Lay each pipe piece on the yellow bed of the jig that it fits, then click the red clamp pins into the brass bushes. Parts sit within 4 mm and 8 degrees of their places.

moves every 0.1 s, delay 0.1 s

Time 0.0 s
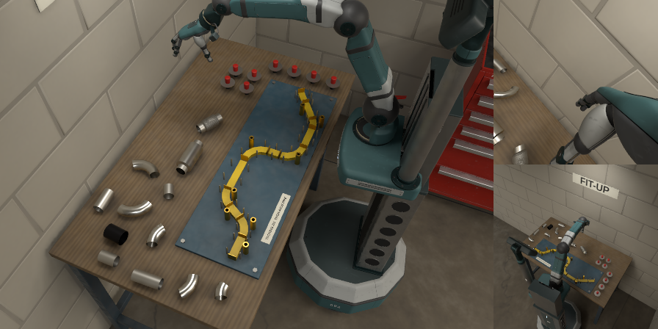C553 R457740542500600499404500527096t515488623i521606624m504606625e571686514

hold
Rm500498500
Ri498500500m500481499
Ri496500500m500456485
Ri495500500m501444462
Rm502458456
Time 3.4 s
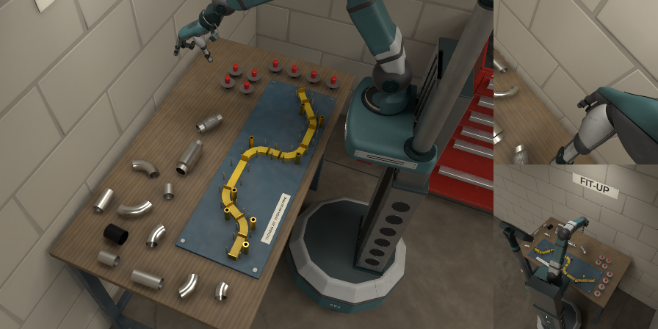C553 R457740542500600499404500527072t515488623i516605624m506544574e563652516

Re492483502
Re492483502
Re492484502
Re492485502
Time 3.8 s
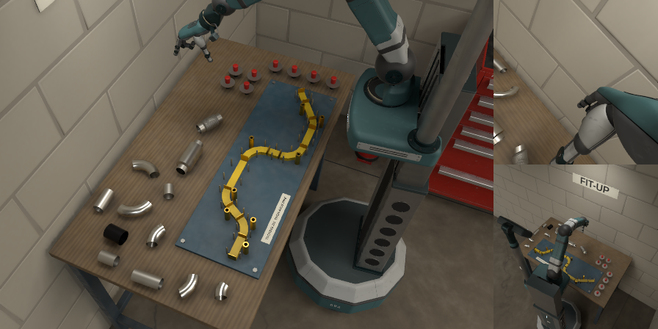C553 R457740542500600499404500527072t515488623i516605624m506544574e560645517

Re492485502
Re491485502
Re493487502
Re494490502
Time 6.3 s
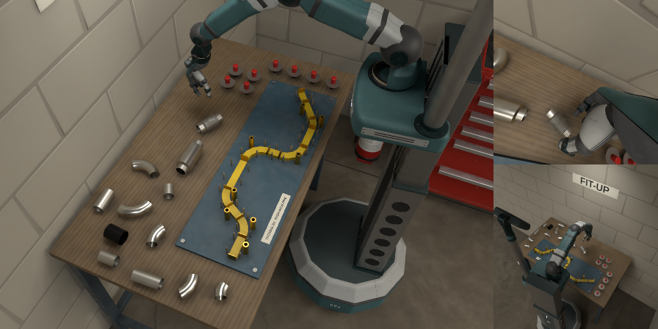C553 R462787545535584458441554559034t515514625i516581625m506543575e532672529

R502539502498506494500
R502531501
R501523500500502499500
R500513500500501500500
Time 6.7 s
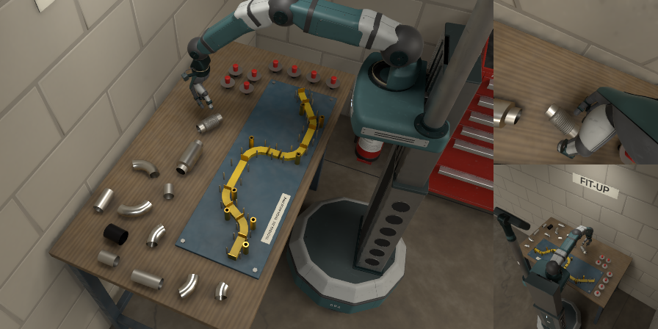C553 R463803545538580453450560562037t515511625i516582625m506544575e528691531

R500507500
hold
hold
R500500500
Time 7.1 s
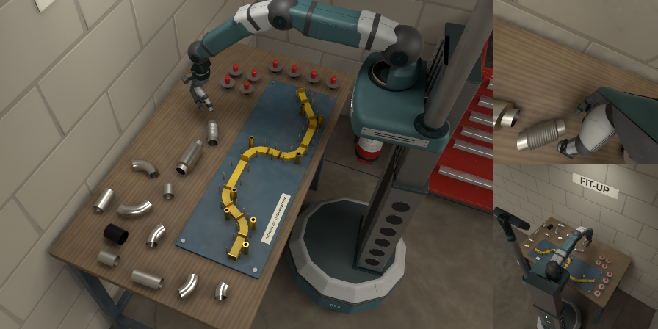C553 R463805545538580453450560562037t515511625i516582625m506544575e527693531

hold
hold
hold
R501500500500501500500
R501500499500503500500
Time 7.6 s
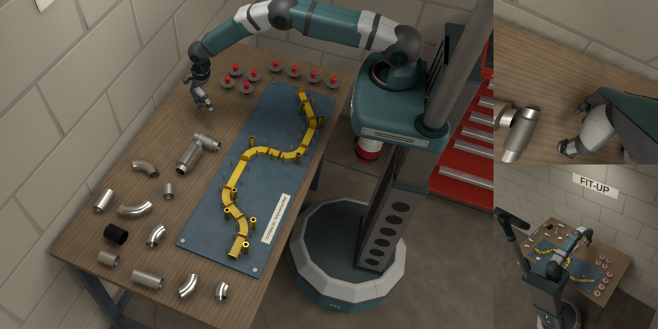C553 R463805545538580453450560562037t515511625i516582625m506544575e527693531

R502499497500509500500
R503499495500516500500
R505500493500525500500
R507500490500532500500
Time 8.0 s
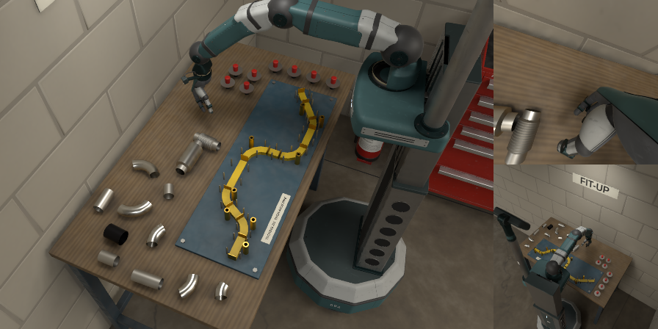C553 R463805543529580447461560570037t515511625i516582625m506544575e528689530

R508500487500536500500
R509499486500538500500
R509499485500540500500
R509499485500540500500
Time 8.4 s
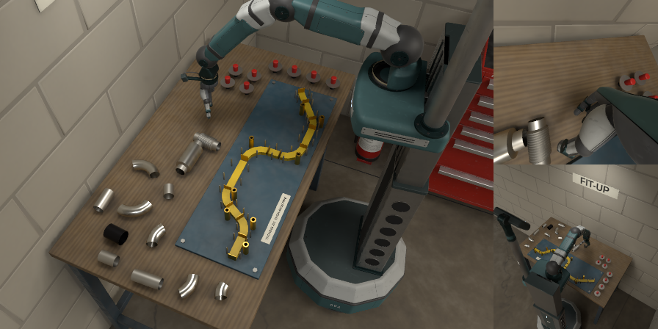C553 R466805538499580440501560580037t515511625i516582625m506544575e528681528

R509500484500539500500
R508500485500537500500
R507500486500532500500
R506500488500527499500
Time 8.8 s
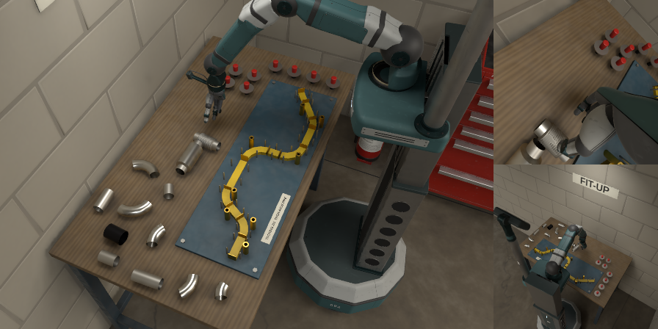C553 R468805532468580449542560568037t515511625i516582625m506544575e529676523

R504500491500520499500
R503500494500514500500
R502500496500508500500
R501500499500504500500
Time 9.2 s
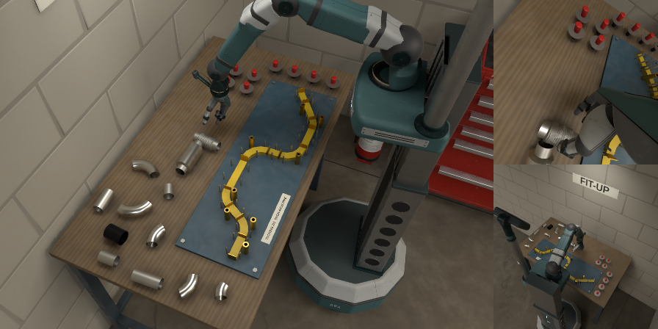C553 R469805529456580459559560554037t515511625i516582625m506544575e529674521

R500500500
hold
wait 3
R500499500
R500498500
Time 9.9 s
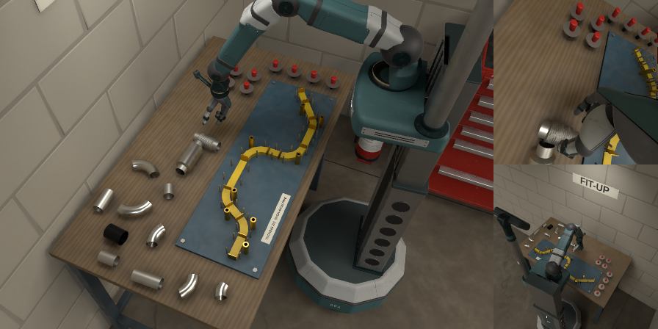C553 R469805529455580460560560553037t515511625i516582625m506544575e529674520

R500495500
R500493500
R500491500
R500490500
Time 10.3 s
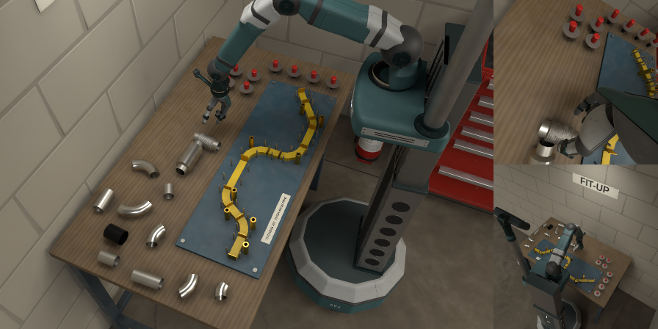C553 R469803529455580460560560553037t515511625i516582625m506544575e529672520

R500491500
R500493500
R500495500
hold
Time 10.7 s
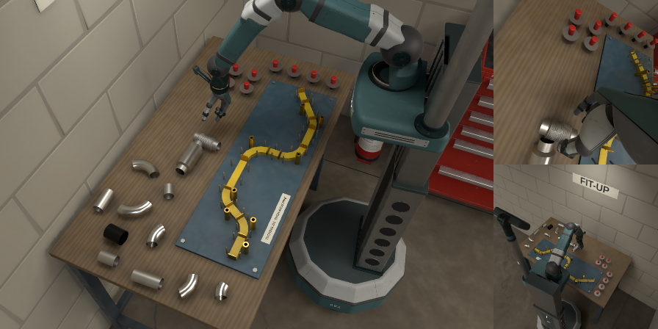C553 R469799529455580460560560553037t515511625i516582625m506544575e530669520

hold
hold
B498500503
B492500512
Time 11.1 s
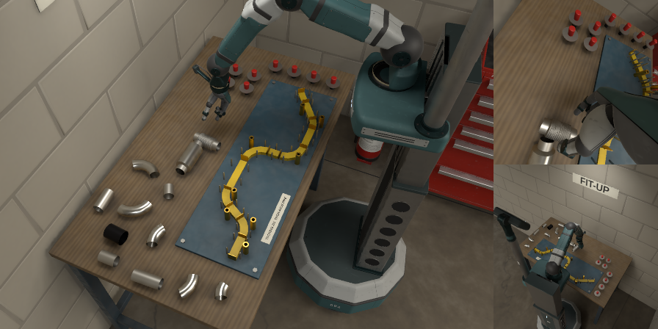C553 R469799528455580460560560553037t515511625i516582625m506544575e530669520

R501499500 B482500525
B473499539
R502498498 B464498552
R501499498 B457498563
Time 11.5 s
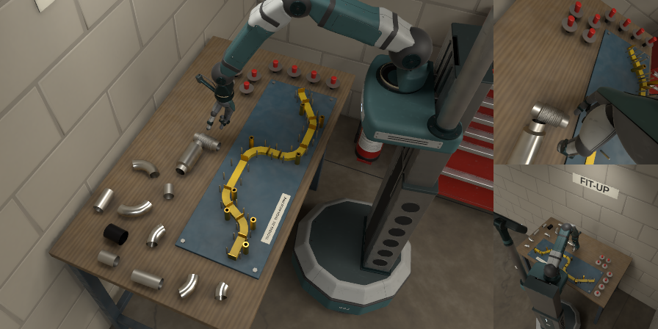C553 R477799510459580456554560559037t515511625i516582625m506544575e539669508

B451497569
B447496575
R501499499 B445496579
B445496578
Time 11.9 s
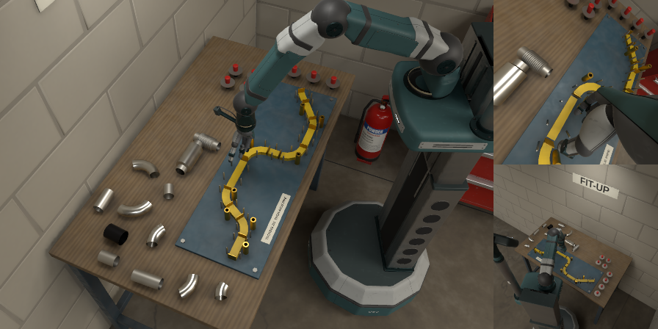C553 R499799475470580448540560569037t515511625i516582625m506544575e560669486

B446496577
B448496574
R500500501 B453497566
B458497558
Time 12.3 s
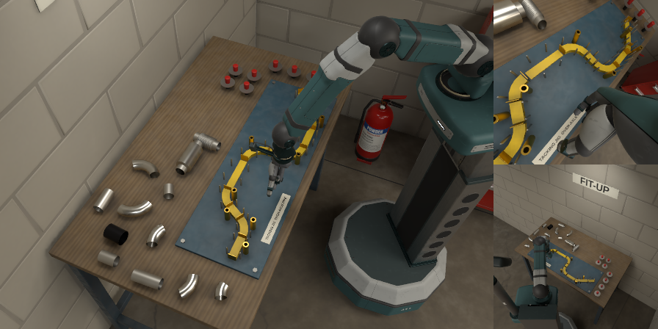C553 R529799445481580443524560576037t515511625i516582625m506544575e585669469

B466498548
R499501501 B474499536
R498501502 B484499521
B493499510
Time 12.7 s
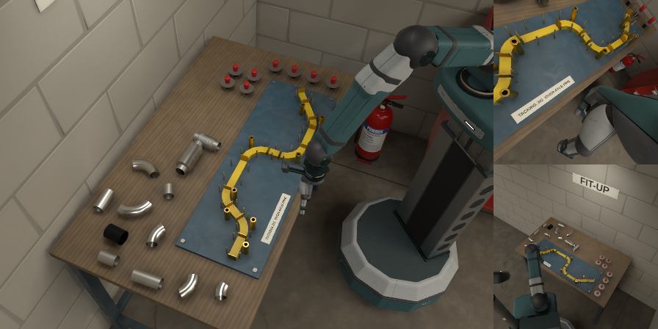C553 R546799433488580441516560578037t515511625i516582625m506544575e600669463

B504499503
B513499502
B523499505
B532500508
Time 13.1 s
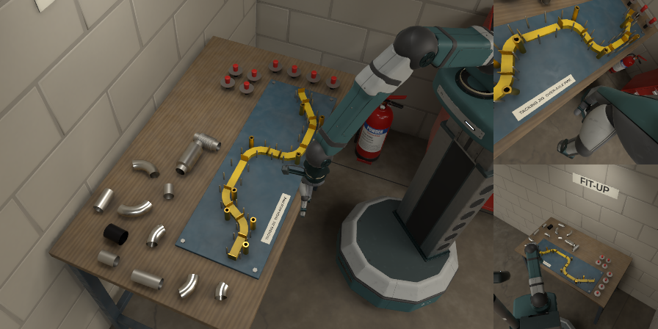C553 R542799432488580441516560578037t515511625i516582625m506544575e596669462

R499500500 B541500510
B548500510
B556500509
B562501510
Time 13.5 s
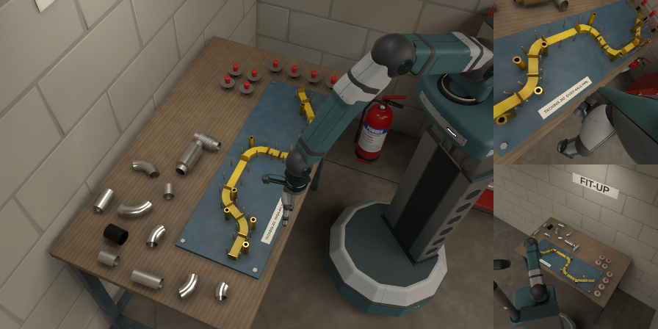C553 R526799422489580441514560578037t515511625i516582625m506544575e579669453

B567501510
B570501510
B572501509
B573501510
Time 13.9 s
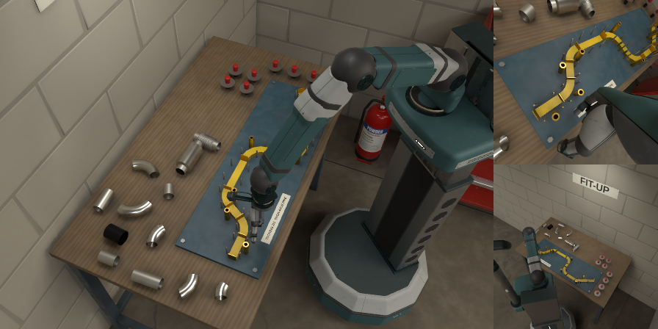C553 R501799408491580440512560579037t515511625i516582625m506544575e553669440

B573501509
B572501509
B569501508
B565501507
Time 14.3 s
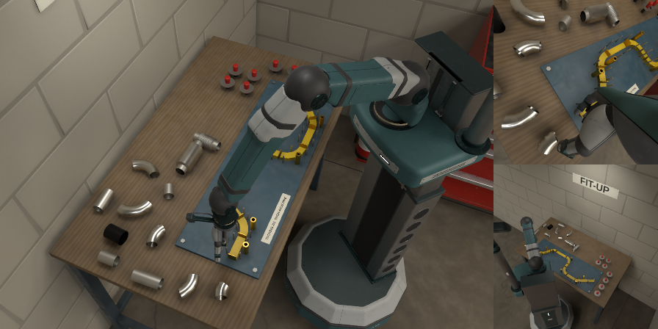C553 R476799392492580440510560579037t515511625i516582625m506544575e527669425

B559501506
B553500505
B546500504
B538500504
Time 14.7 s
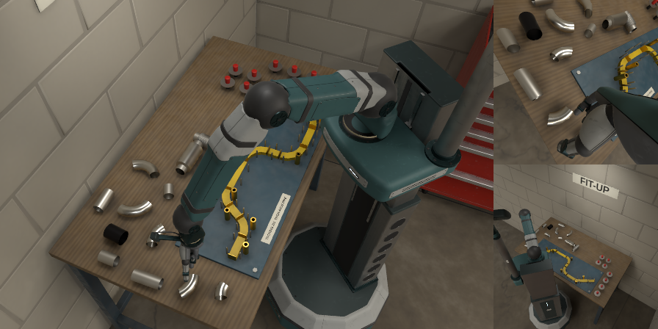C553 R456799380493580440509560579037t515511625i516582625m506544575e508669415

B529500504
B520500502
B511500501
hold
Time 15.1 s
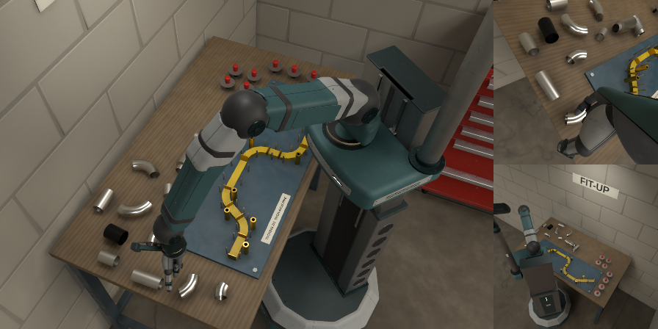C553 R449799375494580440508560579037t515511625i516582625m506544575e501669410

hold
hold
hold
hold
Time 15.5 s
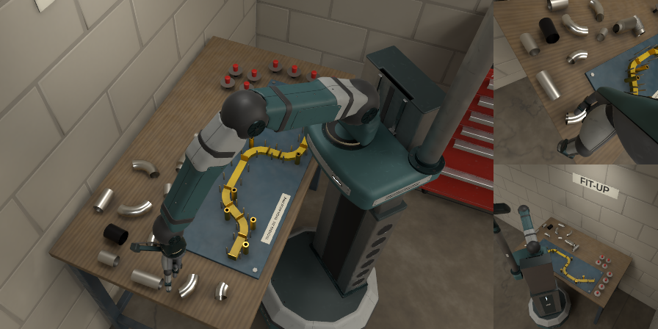C553 R449799375494580440508560579037t515511625i516582625m506544575e500669410

hold
hold
R499500501t500505500i500495500
R498501501500501500500
R494503503500502500500t500501500i500499500
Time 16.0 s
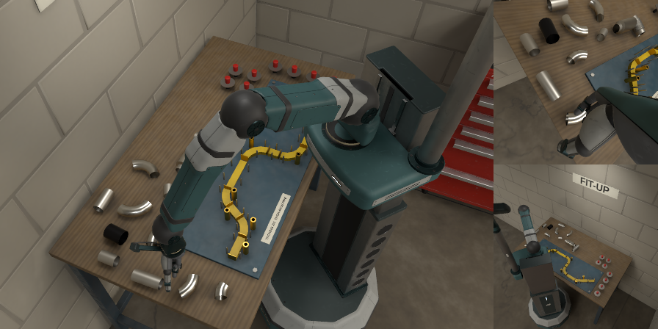C553 R449799375494580440508560579034t515513625i516580626m506544575e500669410

R491505505500504500500t501513498i501489498m500500498
R485508507500506500500t500500499i500499500m500500499
R480510508500508500500t500512498i500487498m500500498
R477512510500509500500t499495501i499504501m500500501
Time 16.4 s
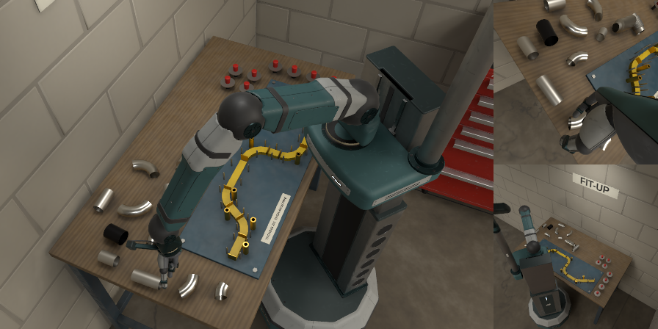C553 R444801377490580441514560579024t516520624i516574625m506544574e497674411

R477512511500509500500
R479511510500508500500
R481509509500508500500
R486507506500506501500
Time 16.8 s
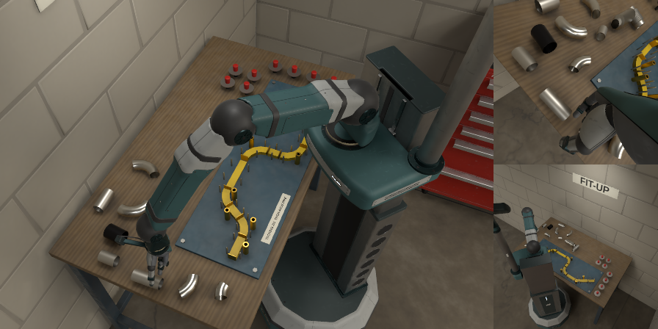C553 R435806381484580442522560577028t515517625i515576626m506544574e494680414

R490505505500504501500
R494503503
R497501501500501500500
R499501500
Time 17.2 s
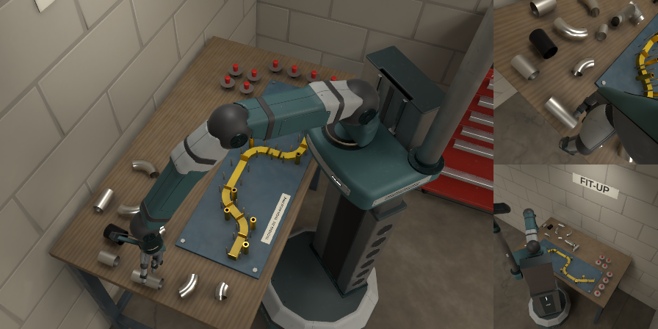C553 R430808383480580443527560575029t515516625i515577626m506544574e492684415

R500500500
hold
hold
hold
R501500501
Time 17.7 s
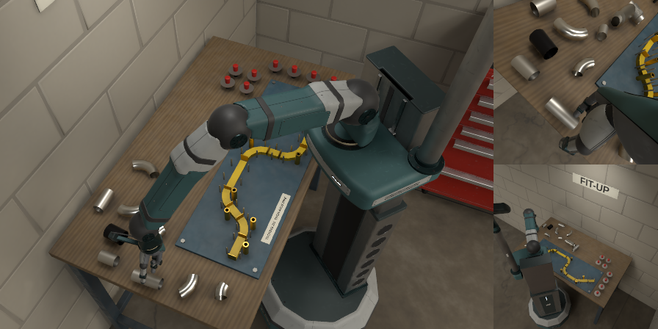C553 R430808383479580443527560575029t515516625i515577626m506544574e492685415

R501500502
R502500504
R503500506
R504500507
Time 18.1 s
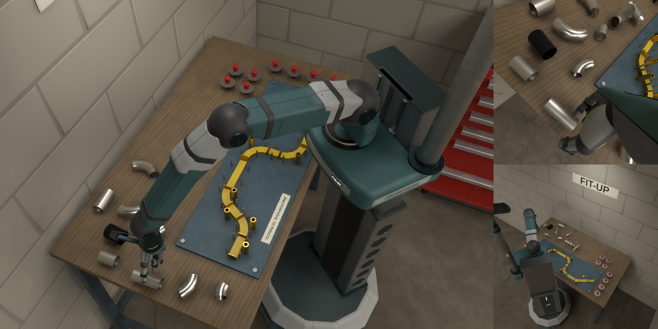C553 R431808384479580443527560575029t515516625i515577626m506544574e492684415

R503500507500501500500
R502500505
hold
R501500501
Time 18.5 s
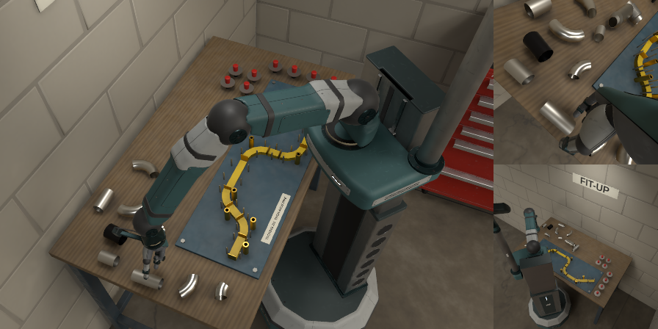C553 R432808387479580444528560575029t515516625i515577626m506544574e492682416

hold
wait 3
R501503502
R501506503
R500512501500499500500
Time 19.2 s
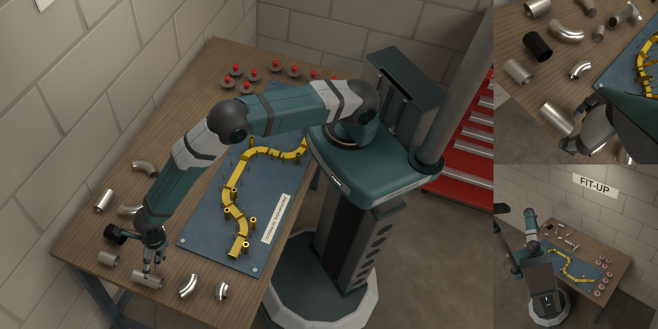C553 R432809387479580444528560575029t515516625i515577626m506544574e492682417

R499517498
R499521498500499500500
R500521499
R500518498
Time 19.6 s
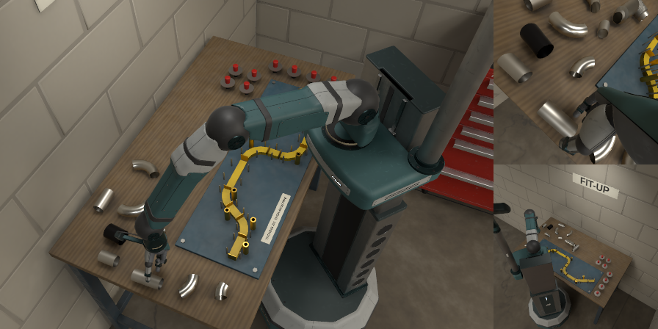C553 R432816387480580443527560575029t515516625i515577626m506544574e491690416

R499514497
R499509497
R499505499500499500500
R500502499i500502500
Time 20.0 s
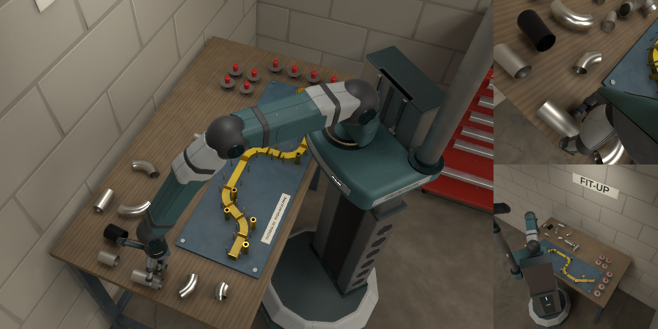C553 R432821386480580443527560575028t515516625i515576625m506544574e490694415

hold
Ri500503500
Ri500504500
Rt501506500i500497501
R500503500
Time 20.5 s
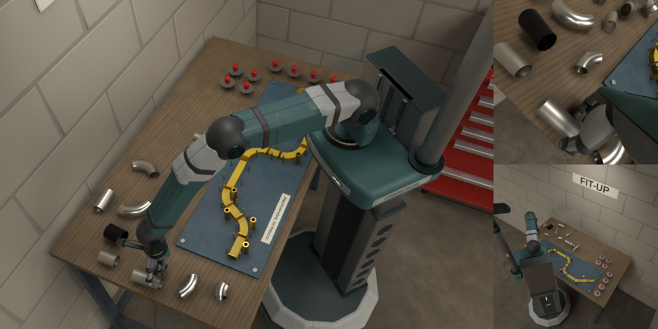C553 R432821386480580443526560575028t515517625i515575625m506544574e490695415

R500504500t500506499i500496500
R500504500t500505500i500494500
Rt499500500i500495500
R500503499t501509498i501492498m500500499
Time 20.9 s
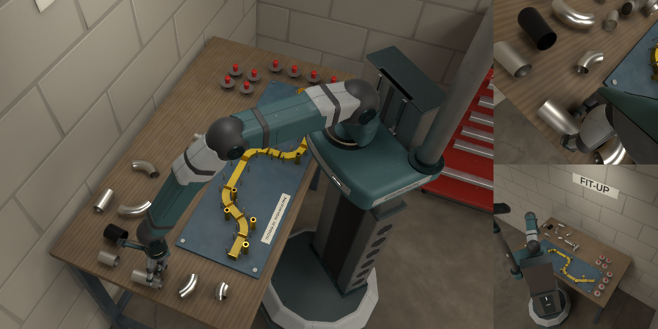C553 R432822386480580443526560575021t515520625i516568626m506544574e490695416

Rt502520495i502485495m500500497
Rt503529491i503478492
Rm500500497
Ri503478493m500500497
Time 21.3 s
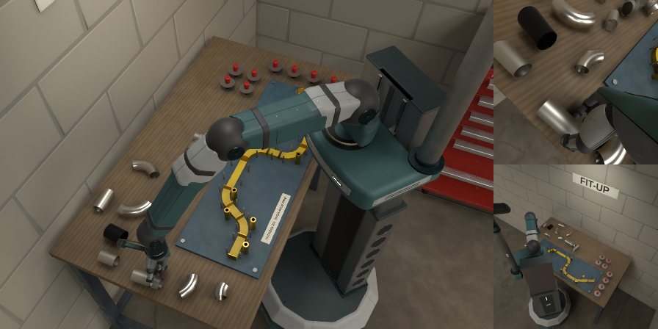C553 R432822386480580443526560575018t515522624i516567625m506544571e490696415

R500501500t502526493m500500497
R501500500m500500497
R501498500
R503493501t502527492i503477492m500500497
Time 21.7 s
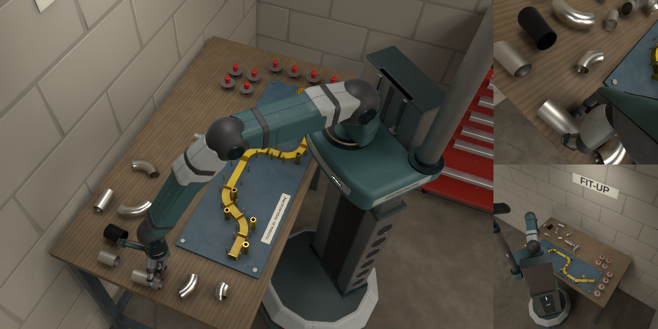C553 R432822386480580443526560575018t515522624i516568625m506544568e490695415

R505487503
R508478504t502525492m500500497
R510473505
R511469505m500501498
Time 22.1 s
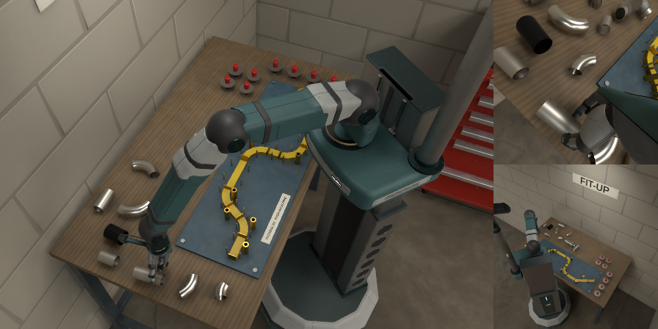C553 R435814387480580443526560575018t515523624i516568625m506544565e491686416

R512469506
R511472505
R509476505
R507481503
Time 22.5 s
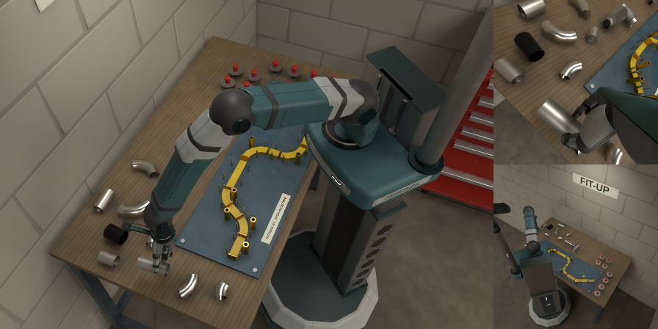C553 R439804389480580443526560575018t515523624i516568625m506545564e494675417

R505487502
R503493501
R501496501
hold
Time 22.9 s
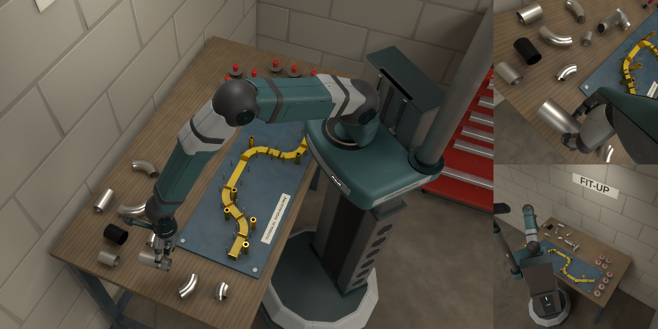C553 R441799390480580443526560575018t515523624i516568625m506545564e496669418

hold
hold
B501500498
B502500489
B505500477
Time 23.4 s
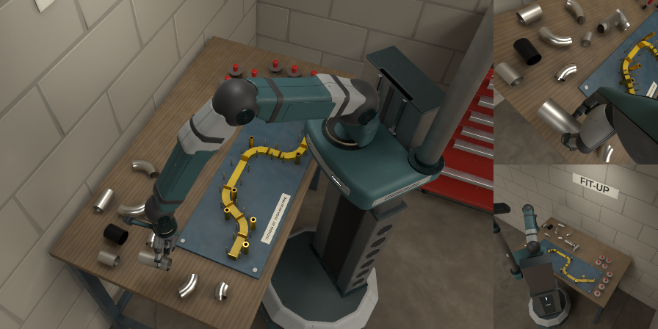C553 R440799391480580443527560575018t515523624i516568625m506545564e495669419

R499500501t503525493m500500499 B507500463
B510500452
R499500501500501500500 B511499441
R500500501 B513499433
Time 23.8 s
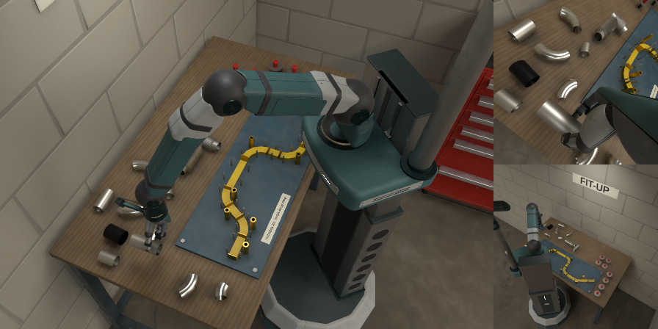C553 R431799406474580446535560572018t516523624i516568625m506545563e490669425

B515499427
R500500501 B516499423
B516499419
R500500501 B516499418
